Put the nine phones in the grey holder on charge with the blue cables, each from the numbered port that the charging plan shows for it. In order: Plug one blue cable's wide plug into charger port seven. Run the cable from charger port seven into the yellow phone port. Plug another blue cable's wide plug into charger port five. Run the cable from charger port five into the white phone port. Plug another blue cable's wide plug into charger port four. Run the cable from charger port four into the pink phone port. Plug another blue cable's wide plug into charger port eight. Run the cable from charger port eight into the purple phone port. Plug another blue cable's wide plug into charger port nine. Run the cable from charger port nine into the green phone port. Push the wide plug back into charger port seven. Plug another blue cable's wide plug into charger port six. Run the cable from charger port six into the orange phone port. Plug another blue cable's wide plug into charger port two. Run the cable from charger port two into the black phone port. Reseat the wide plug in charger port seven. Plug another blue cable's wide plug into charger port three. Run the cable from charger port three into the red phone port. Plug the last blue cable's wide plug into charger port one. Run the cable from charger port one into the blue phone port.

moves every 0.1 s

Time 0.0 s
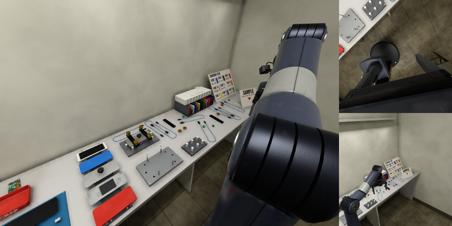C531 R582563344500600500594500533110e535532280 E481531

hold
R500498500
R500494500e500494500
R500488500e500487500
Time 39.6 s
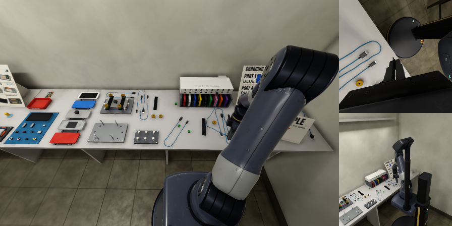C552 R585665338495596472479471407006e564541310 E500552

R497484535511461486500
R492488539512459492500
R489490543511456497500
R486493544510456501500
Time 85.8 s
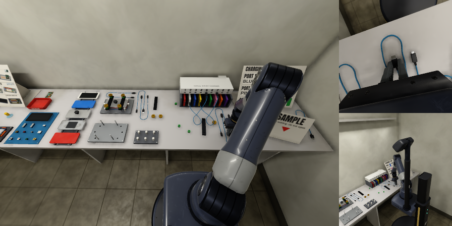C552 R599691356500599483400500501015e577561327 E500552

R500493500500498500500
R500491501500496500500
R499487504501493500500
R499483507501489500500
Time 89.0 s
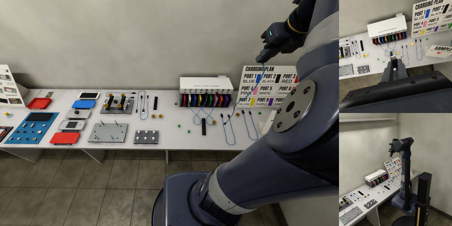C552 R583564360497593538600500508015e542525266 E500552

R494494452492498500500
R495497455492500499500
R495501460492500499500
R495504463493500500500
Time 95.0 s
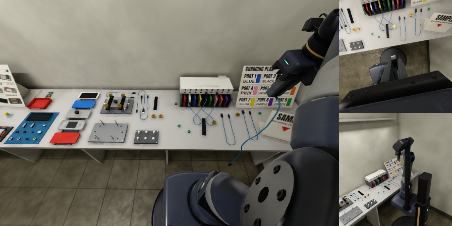C552 R578568323498599516599500511015e529527248 E500552

hold
hold
hold
hold
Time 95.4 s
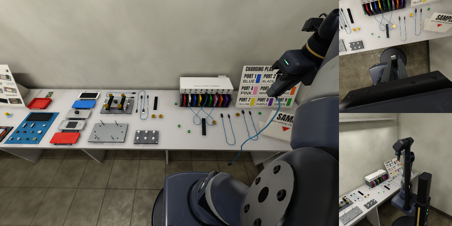C552 R578568323498599516599500511015e529527248 E500552

hold
hold
hold
R501505500
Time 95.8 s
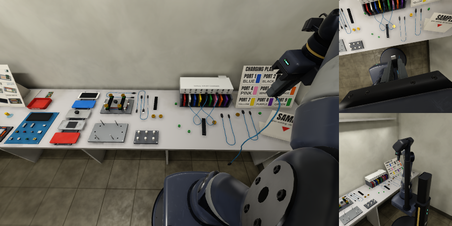C552 R578568323498599516599500511015e529527248 E500552

R501511500
R500519500
R500525501
R501532503500499500500
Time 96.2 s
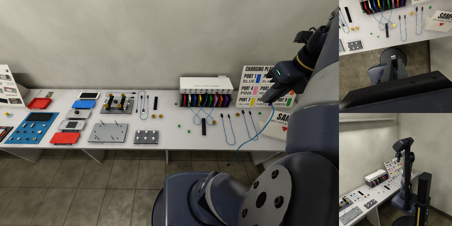C552 R578576324498599515599500511015e528528248 E500552

R500538505501499500500
R499544510
R498548515501500500500
R497549521502500500500
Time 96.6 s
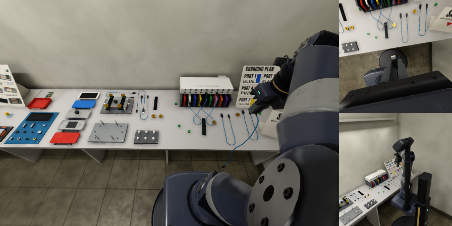C552 R578596328498599516599500512015e531527250 E500552

R496548527503500500500
R494544534503500500500
R492542541503500500500
R490538546503500500500
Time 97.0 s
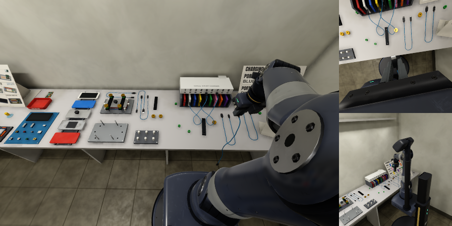C552 R575616342498598519599500512015e540525261 E500552

R488536549503500501500
R487533551
R486531552502500500500
R485529552
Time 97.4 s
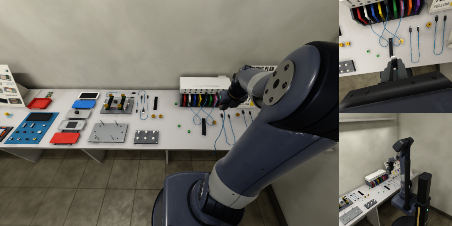C552 R569631363498598521599500512015e548527283 E500552

R486528552501501500500
R487527551500502500500
R487526550500503500500
R488525549500503500500
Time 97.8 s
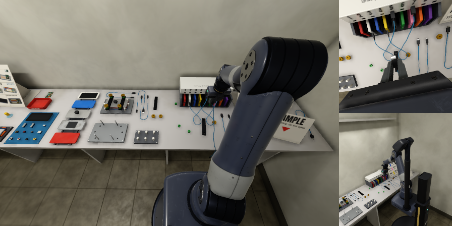C552 R563644385499598521600499509015e550536306 E500552

R490523546501504500500
R492520541501504501500
R495517534501504501500
R496513527501503500500
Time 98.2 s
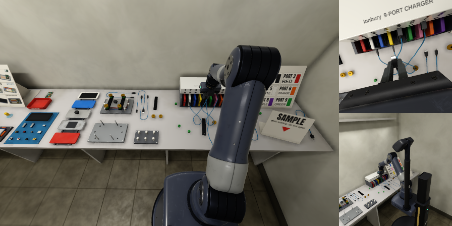C552 R559654403499598521600500503015e550547322 E500552

R497511521501503500500
R498507515
R499504510500501500500
R499501504500501500500
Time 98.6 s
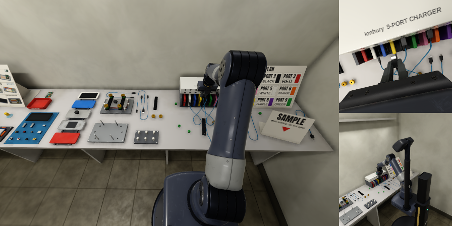C552 R558658411500598521600500501015e549553328 E500552

hold
R500499499501500500500
hold
hold
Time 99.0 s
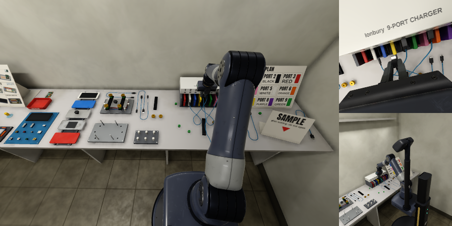C552 R558658411500598522600500500015e549553329 E500552

hold
hold
R500498499
R500498498
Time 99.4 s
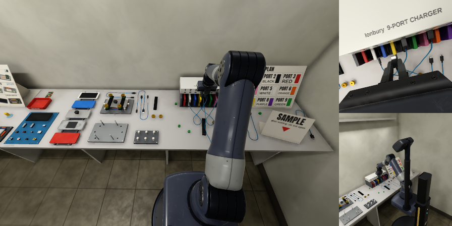C552 R558658411500598521600500500015e549553329 E500552

hold
hold
hold
R501502502
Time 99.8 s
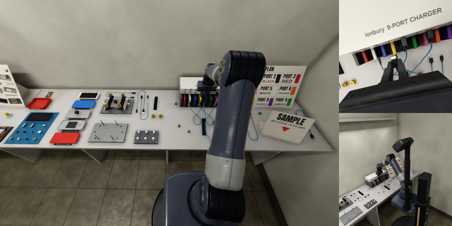C552 R558658411500598521600500500015e549552328 E500552

R501506505499500500500
R501510509
R501513511499501500500
R501512512
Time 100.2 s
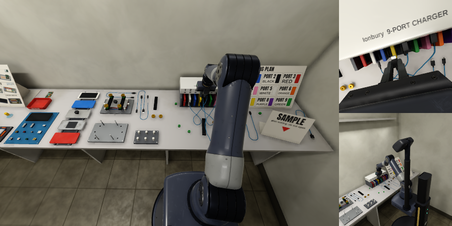C552 R558662415500598520600500499015e550557333 E500552

R500509511
R500505509
R500501507500500500500
R501499506
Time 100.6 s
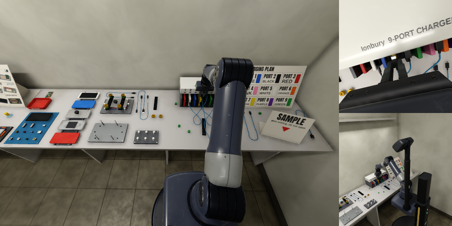C552 R558665419500598519600500499015e550562336 E500552

R501499505
R501499505
R500499506
R500499507
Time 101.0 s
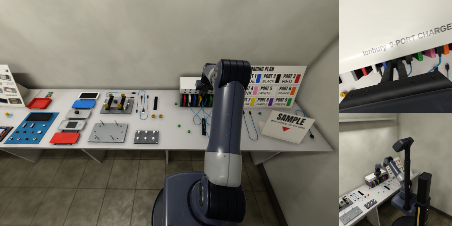C552 R558665421500598518600500499015e550564338 E500552

R501499508
R501499509
R501499510
R501499507
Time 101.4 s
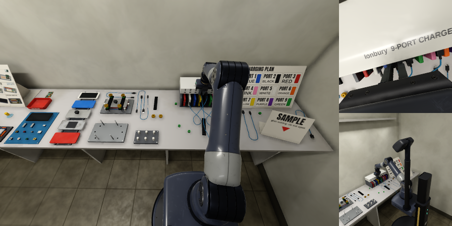C552 R558665423500598517600500499015e550566339 E500552

R501499508
hold
hold
hold
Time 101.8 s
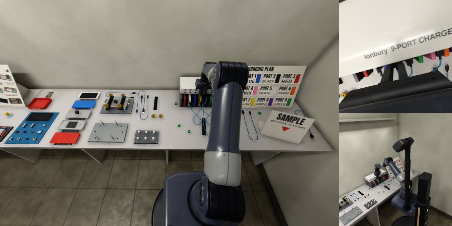C552 R558665423500599517600500499015e550566340 E500552

R501499506
R501499503
R501499501
R501499499502500500511
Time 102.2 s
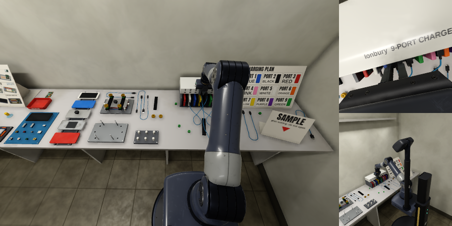C552 R558665423500598519600500499015e550565339 E500552

hold
hold
hold
hold
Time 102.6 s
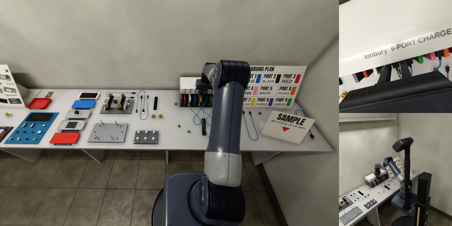C552 R558665423500598519600500499026e550564338 E500552

R500496498
R500492497
R500487493
R500483490
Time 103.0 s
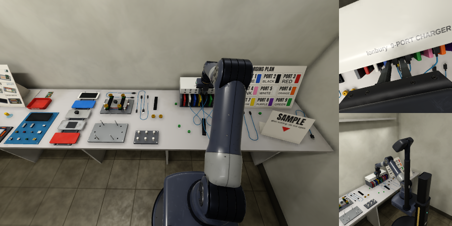C552 R558661421500598519600500499026e550562336 E500552

R500481487
R500482486
R500486488
R500491491
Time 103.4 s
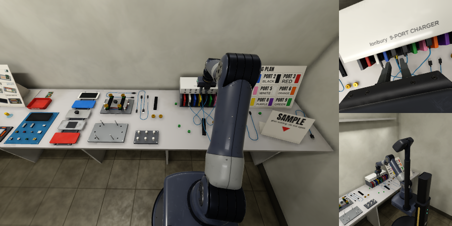C552 R558654416500598520600500499026e549555331 E500552

R500495495
hold
hold
hold
R502498494499504499518
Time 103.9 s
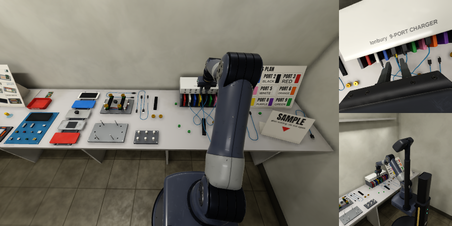C552 R558654415500598519600500499026e549554330 E500552

R504497488498509497500
R507496481497516495500
R510497473496523494500
R514497465493530493500
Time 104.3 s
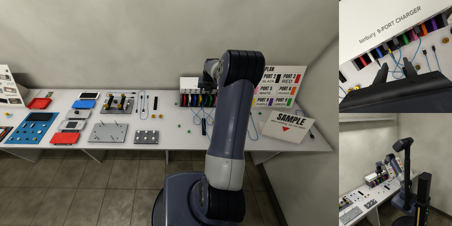C552 R561653408510598514597493476044e548551327 E500552

R516497458491537493500
R517498456489540493500
R518499454488541495500
R518502452487542497500
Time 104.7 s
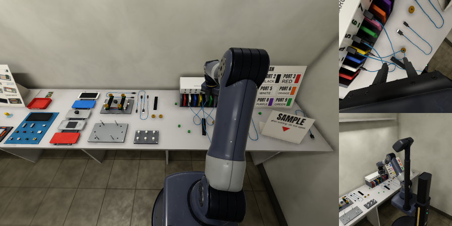C552 R568652389521597488567477429044e548549325 E500552

R517504452487541500500
R515509451487539503500
R514514450488538505500
R512520448490538508500
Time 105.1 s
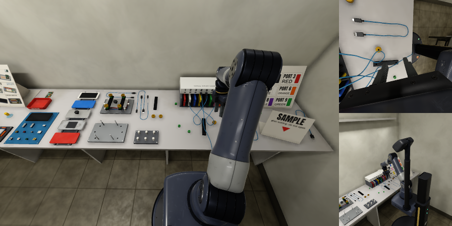C552 R575656368503592462517462409044e557550325 E500552

R511524447493536510500
R510527446495535511500
R509528447497535511500
R509529448499534511500
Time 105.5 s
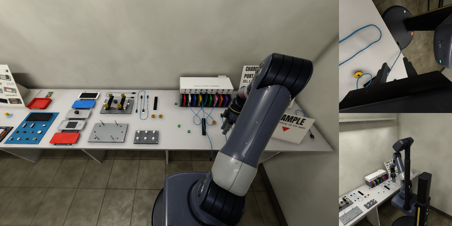C552 R579666348471587461479454413044e572551319 E500552

R508530449500534511500
R505531454502534513500
R503533461505534514500
R500535471509531513500
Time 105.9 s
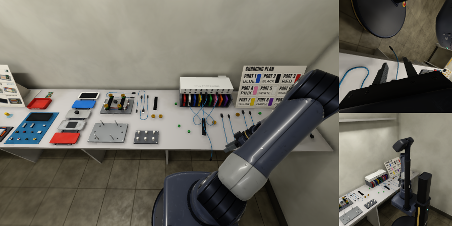C552 R582682325437577491444447436044e594558309 E500552

R496536478511529512500
R494533486512525511500
R494527494512520509500
R495519498509513506500
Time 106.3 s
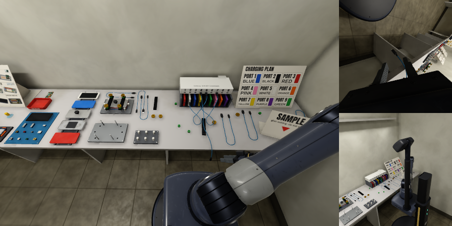C552 R580696319429563530431446451044e614574298 E500552

R496513499506509503500
R498506499
hold
R499500500500500501500
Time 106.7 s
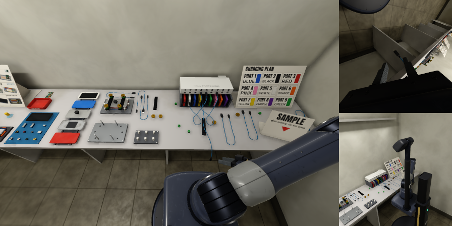C552 R579699318430560539429447454044e618580295 E500552

hold
hold
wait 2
R499500501
hold
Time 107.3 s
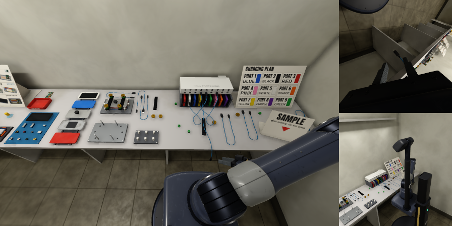C552 R579700319429559539430446454044e619580295 E500552

hold
hold
R497502500504498499484
R494504501509496498500
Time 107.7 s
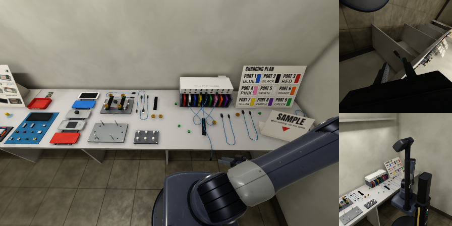C552 R578700319429558540430449450036e619581295 E500552

R490508502516494499500
R487511503522491499500
R486512503526489501500
R486510503525488503500
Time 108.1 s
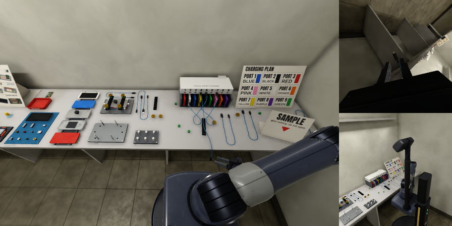C552 R572705320423543547439469427028e623593295 E500552

R489508502518490503500
R492506501512493502500
R497502501505497501500
R499500500
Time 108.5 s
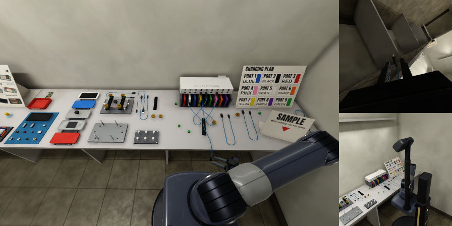C552 R570707321417533545447480418028e625603296 E500552

R500500500500500500500
hold
R499500500500500500497
R496500501
R493502503500501500500
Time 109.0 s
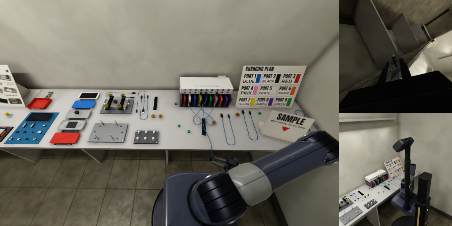C552 R569707321417533545447480418025e625603297 E500552

R491503506
R489504507499501500500
R490504506
R492502503
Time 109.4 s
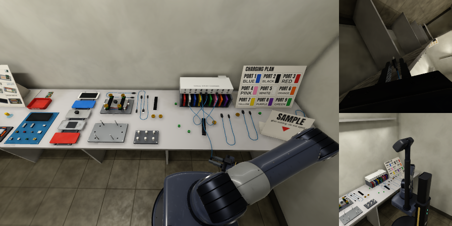C552 R565709324418533546446479419025e624605301 E500552

R496501501
hold
hold
R500499500500500500475
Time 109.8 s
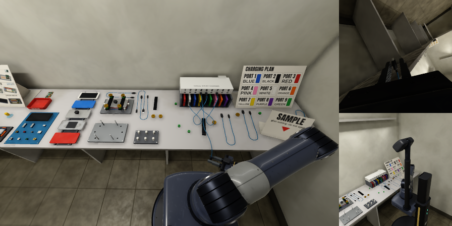C552 R564709324418534546446479419025e623606301 E500552

hold
hold
hold
hold
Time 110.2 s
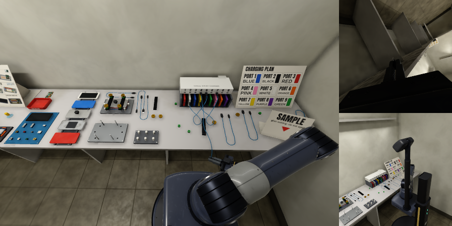C552 R564709324418534546446479419006e623605302 E500552

hold
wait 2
R500498500499503498500
R500495499496506497500
R499489498491507495500
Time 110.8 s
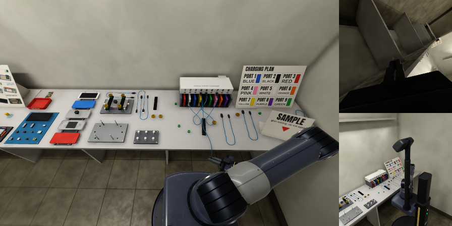C552 R564708324421537549441478422006e623603300 E500552

R499482498487506494500
R499474498480503493500
R499468498475499492500
R499462500472493491500
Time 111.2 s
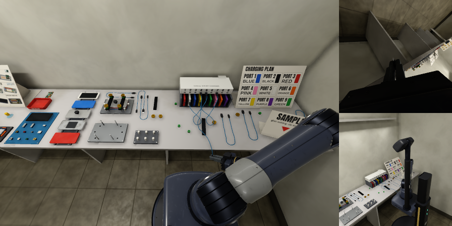C552 R564699323428555542435466432006e613579304 E500552

R500460502473487490500
R503461506475481487500
R505463510479477484500
R507466515485472479500
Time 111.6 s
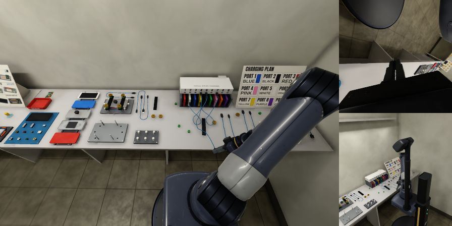C552 R566680325438579495444452433006e586553311 E500552

R509469518491468476500
R512472522498467475500
R514474525503465474500
R516477528507463476500
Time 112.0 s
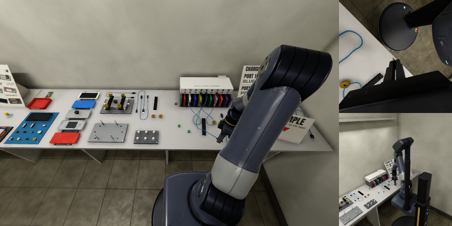C552 R571668335483594470468466411006e562541311 E500552

R517480532509463481500
R519484536511461486500
R520487539512458491500
R522490541511457496500
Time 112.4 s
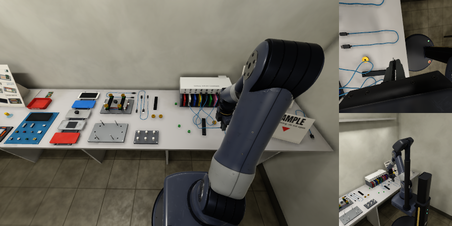C552 R579660351518598488520484403006e554537307 E500552

R522492541510458500500
R521495543508457502500
R518498543506458503500
R516502545503458504500
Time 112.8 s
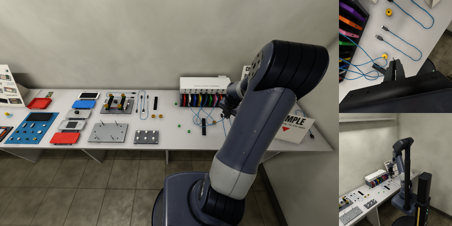C552 R586658368517598509570494429006e558539309 E500552

R513505545501460504500
R509510546500463503500
R505514542499469501500
R503516536498477500500
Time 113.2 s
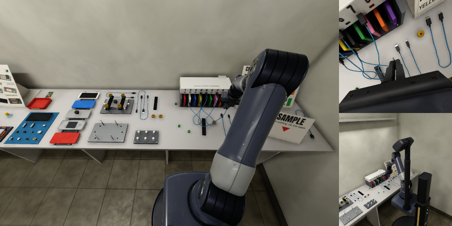C552 R591663390503599516599499484006e565549321 E500552

R502514527499485500500
R502511518500491500500
R501508510500496500500
R500504504
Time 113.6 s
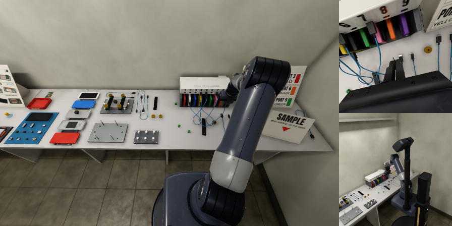C552 R592668399501599515600499499006e567557328 E500552

hold
hold
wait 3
R500498498
hold
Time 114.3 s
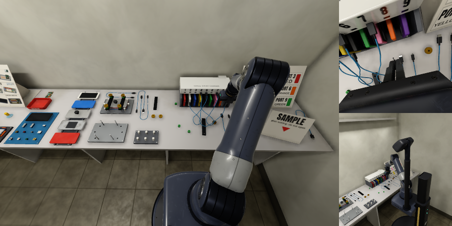C552 R592668399501599515600499499006e567558328 E500552

hold
hold
R500503500
R499508502
R497515504
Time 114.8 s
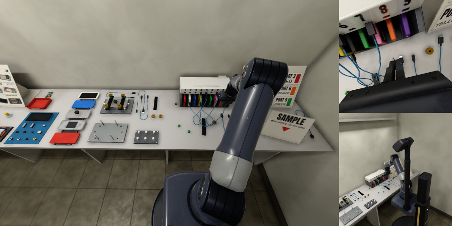C552 R592671400501599515600499499006e567559329 E500552

R496520506500500501500
R493522509
R491521511
R490516512
